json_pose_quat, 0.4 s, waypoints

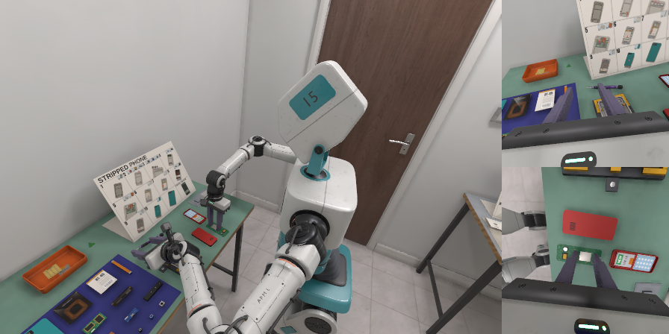R 436 10 13, 0 0 -100, 98 -22 0, 38. L 588 277 87, 84 -19 -50, -22 -97 0, 62. Base. Camera 89 710 807, 24 -82 -51, -94 -33 9
{"right": {"position": [0.436, 0.010, 0.013], "rotation": [0.000, 0.780, 0.626, 0.000], "gripper": 0.038}, "left": {"position": [0.588, 0.277, 0.087], "rotation": [0.056, 0.861, -0.097, 0.496], "gripper": 0.062}, "base": [0.000, 0.000, 0.000]}

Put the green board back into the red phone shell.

{"right": {"position": [0.436, 0.011, 0.010], "gripper": 0.029}, "left": {"position": [0.589, 0.277, 0.086]}}
